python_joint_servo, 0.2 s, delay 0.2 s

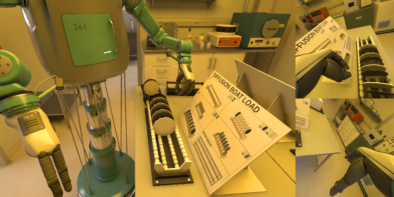R joints 85 56 -113 106 36 -48 78, 487 -274 212, 0 0 -100, 100 0 0, 96, tips 15 -12 123, 21 106 124, 4 106 125. L joints -9 47 -5 113 55 -58 20, 359 292 161, -15 -35 -92, -99 9 13, 7, tips 15 -35 124, 21 -58 125, 4 -57 125. Torso joints 519. Base. Camera 787 -267 517, -66 56 -50, 64 77 1
right.servo_j([1.476, 0.971, -1.979, 1.857, 0.632, -0.840, 1.370])
right.gripper.move(0.096)
right.move_thumb(0.015, -0.012, 0.123)
right.move_index(0.021, 0.106, 0.124)
right.move_middle(0.004, 0.106, 0.125)
left.servo_j([-0.164, 0.827, -0.093, 1.972, 0.960, -1.009, 0.355])
left.gripper.move(0.007)
left.move_thumb(0.015, -0.035, 0.124)
left.move_index(0.021, -0.058, 0.125)
left.move_middle(0.004, -0.057, 0.125)
torso.move(0.519)
base.move(0.000, 0.000, 0.000)

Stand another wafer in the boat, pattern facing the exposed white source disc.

right.servo_j([1.477, 0.970, -1.979, 1.858, 0.633, -0.842, 1.369])
left.servo_j([-0.518, 0.859, 0.212, 2.123, 0.764, -1.014, 0.563])
